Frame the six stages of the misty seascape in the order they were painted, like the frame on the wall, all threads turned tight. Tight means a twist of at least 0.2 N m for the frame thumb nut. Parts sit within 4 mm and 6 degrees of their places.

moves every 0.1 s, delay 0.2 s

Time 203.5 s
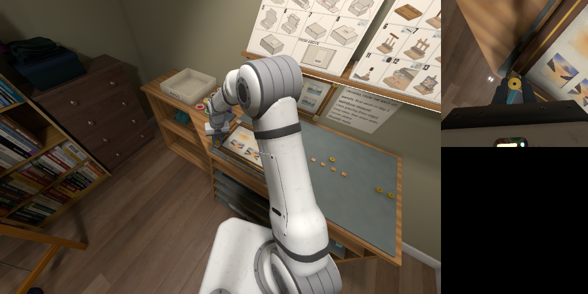C551 R497659385500600501599500513024e522541319

R500507499
hold
R500506499
R500503499501500500500
R500500499503500500500
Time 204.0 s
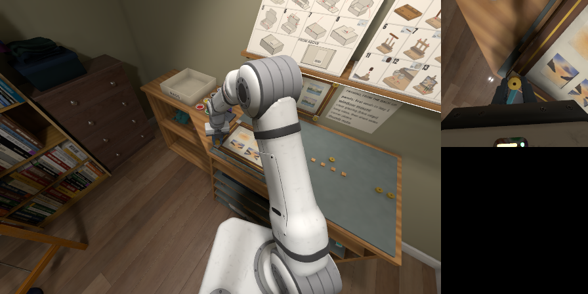C551 R497660385500600501599500513024e522541319

R500497499504500500500
R500494499504500500500
R500494500
hold
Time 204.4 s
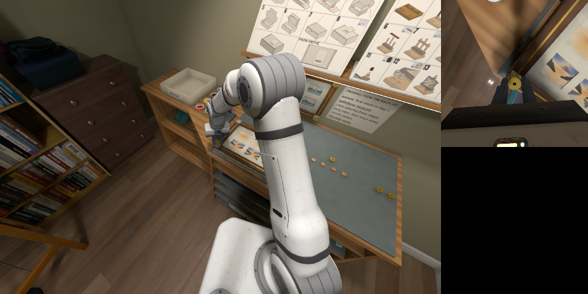C551 R497659384500600505599499512024e522539317

hold
R500504500
R500508499
R499509500501500500500
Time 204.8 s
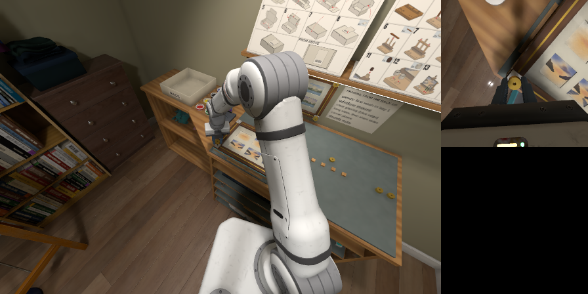C551 R497658384500600507599499513024e522538315

R499508500
hold
R500503500
hold
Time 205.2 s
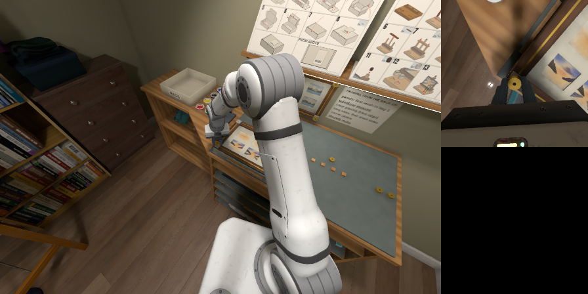C551 R497661385500600508599499513024e521540317

hold
R500502500500523502500
R500501500500546504500
R500500500500554504500
R500500500500554504500
R500500500500554505500
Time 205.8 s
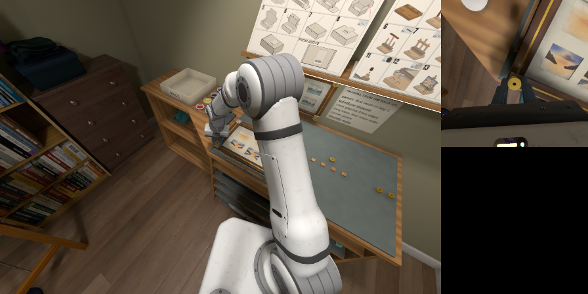C551 R497661385500600508598501479024e522539317

R500500500500555505500
R500500500500555505500
R500500500501554505500
R500500500501554505500
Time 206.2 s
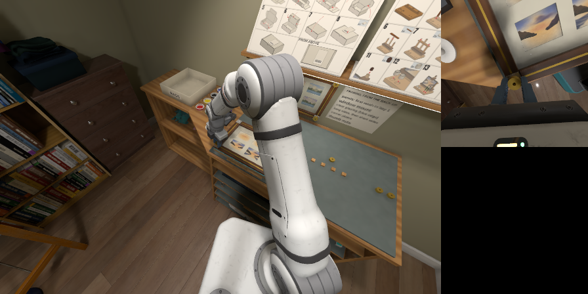C551 R497661384501600507551505414024e521540317

R500500500501554504500
R500500500500554504500
R500500500500554504500
R500500500500555504500
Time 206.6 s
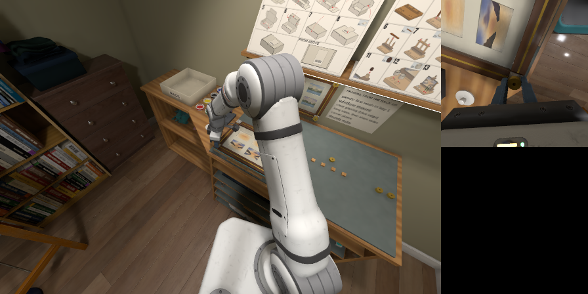C551 R497661384500600507472507404025e522540317

R500500500500555504500
R500500500500554504500
R500500500500554504500
R500500500500554505500
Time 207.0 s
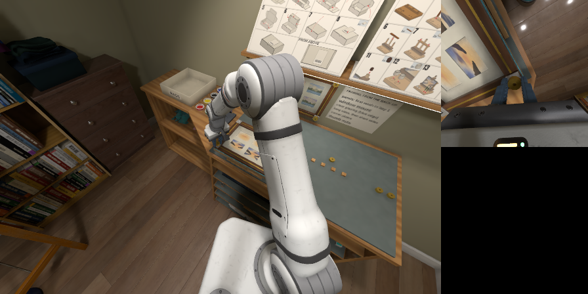C551 R497661384500600507410504456024e521540317

R500500500500554506500
R500500500500555506500
R500499500500555505500
R500499500500554505500
